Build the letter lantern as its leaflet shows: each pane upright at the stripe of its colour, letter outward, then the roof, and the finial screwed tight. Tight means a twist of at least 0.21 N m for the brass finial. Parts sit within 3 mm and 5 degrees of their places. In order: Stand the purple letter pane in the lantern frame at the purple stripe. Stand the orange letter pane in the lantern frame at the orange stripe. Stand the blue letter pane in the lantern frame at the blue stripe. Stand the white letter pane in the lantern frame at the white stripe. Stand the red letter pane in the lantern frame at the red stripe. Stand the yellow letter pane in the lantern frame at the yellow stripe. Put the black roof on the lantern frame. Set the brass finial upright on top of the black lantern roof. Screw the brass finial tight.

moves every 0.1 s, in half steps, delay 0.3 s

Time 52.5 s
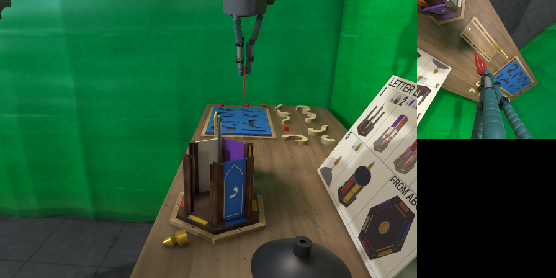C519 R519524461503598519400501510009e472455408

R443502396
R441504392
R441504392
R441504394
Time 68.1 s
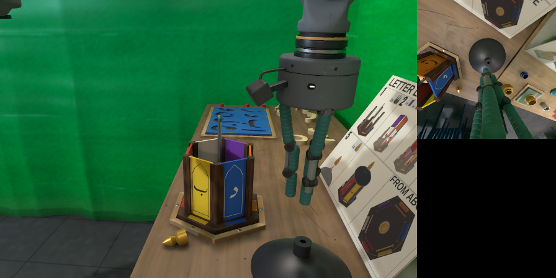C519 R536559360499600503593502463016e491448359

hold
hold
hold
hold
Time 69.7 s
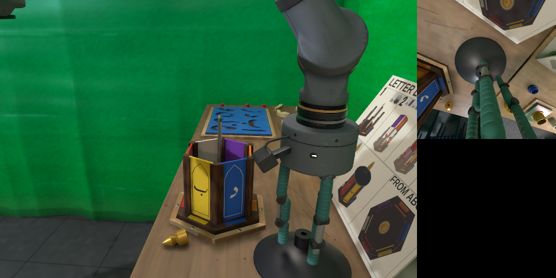C519 R538580360500600502593501463050e498463358

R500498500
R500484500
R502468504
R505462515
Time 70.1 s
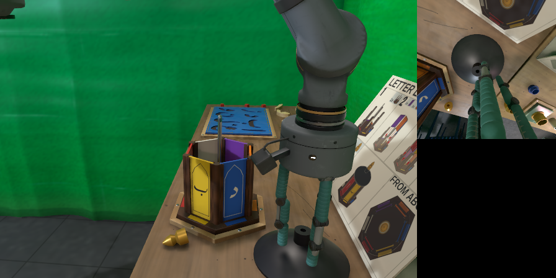C519 R538580359500600503593501463050e498464358

R506468527
R507500525
R504532517
R502540507
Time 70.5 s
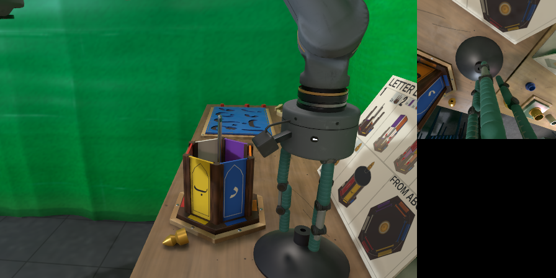C519 R538574362501600503593500463050e496459359

R501530501
R500514500
R500504500
hold
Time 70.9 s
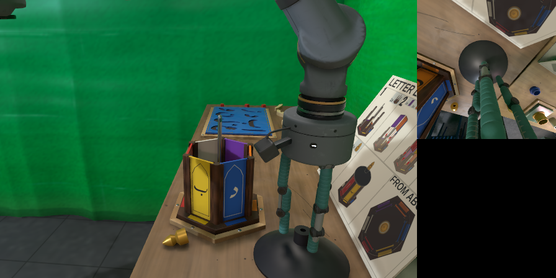C519 R539579365500600502593501463050e498463362

hold
R502500504
R502500510
R503500511
R503500508
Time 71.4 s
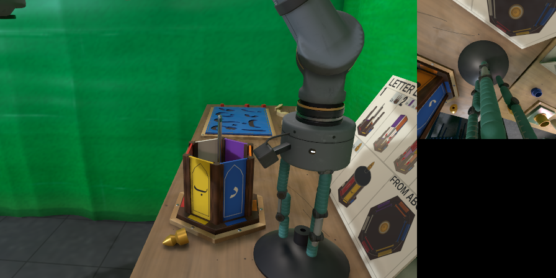C519 R539580365500600503593501463050e498464362

R502500504
hold
hold
R500500500500500500460
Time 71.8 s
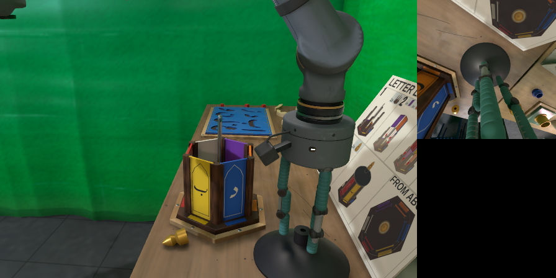C519 R540580367500600502593501463050e498465363

R500500500500500500460
R500500500500500500460
R500500500500500500460
R500500500500500500462
hold
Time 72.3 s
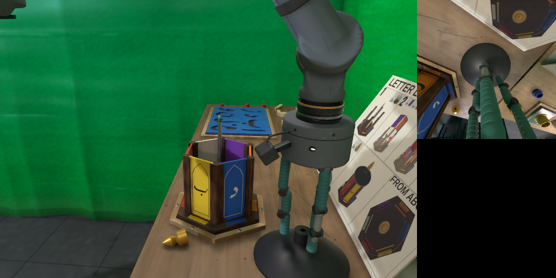C519 R540580367500600502593501463045e498465363

hold
hold
R500490500
R500474500
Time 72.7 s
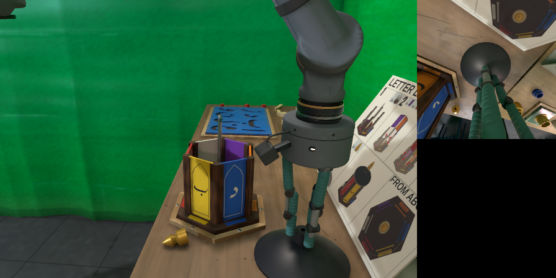C519 R540580367500600502593501463026e498465363

R500444500500498500500
R499412499500494500500
R499388499500490500500
R500380500499488501500
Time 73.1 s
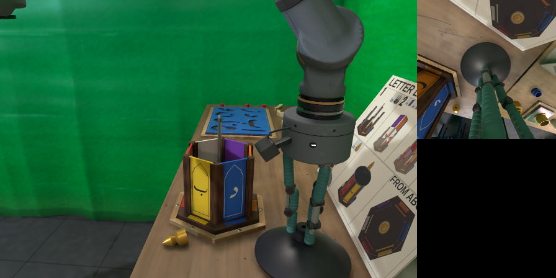C519 R540578367500600503593501463026e498463363

R500378500500486503500e469434499
R499380501500484503500e470434498
R488386513499484501500e468436506
R471396533499484501500
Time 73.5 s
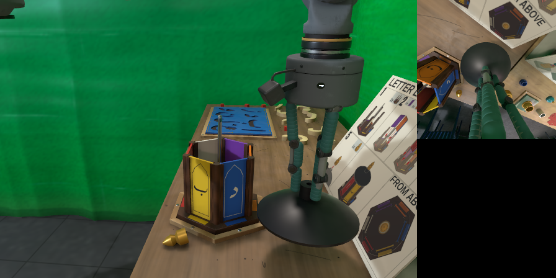C519 R540555367501600502595500469026e492446363

R453418550500488500500
R445446559500492500500
R453468550
R471482533500498503500
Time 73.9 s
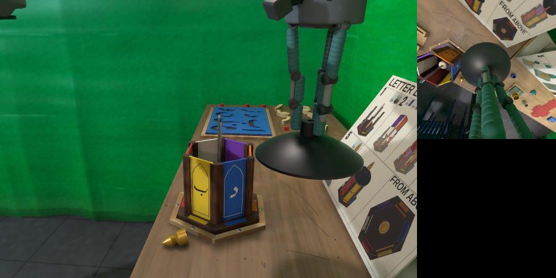C519 R537530370500600503598500480026e483432364

R485492516
R495498506
R497498503
hold
